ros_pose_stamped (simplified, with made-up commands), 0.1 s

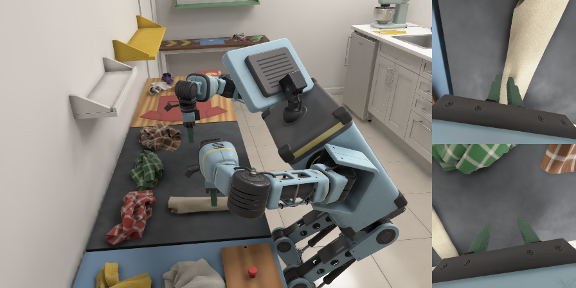R 521 -227 944, -2 -2 -100, 0 -100 2, 56. L 447 107 850, 0 -1 -100, -9 -100 1, 14. Base. Camera 476 1108 1600, -4 -88 -46, -100 7 -4
right_pose: {position: {x: 0.5207, y: -0.2266, z: 0.9444}, orientation: {x: 1.000, y: 0.001, z: -0.009, w: 0.011}}
right_gripper: {position: 0.0564}
left_pose: {position: {x: 0.4468, y: 0.1072, z: 0.8496}, orientation: {x: 0.999, y: -0.043, z: 0.000, w: 0.005}}
left_gripper: {position: 0.0140}
base: {forward: 0.0000, left: 0.0000, turn_left: 0.000}

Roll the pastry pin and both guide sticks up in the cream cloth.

right_pose: {position: {x: 0.5209, y: -0.2267, z: 0.9443}, orientation: {x: 1.000, y: 0.001, z: -0.010, w: 0.011}}
left_pose: {position: {x: 0.4470, y: 0.1112, z: 0.8476}, orientation: {x: 0.999, y: -0.044, z: -0.001, w: 0.004}}
left_gripper: {position: 0.0141}
base: {forward: 0.0000, left: -0.0001, turn_left: 0.000}
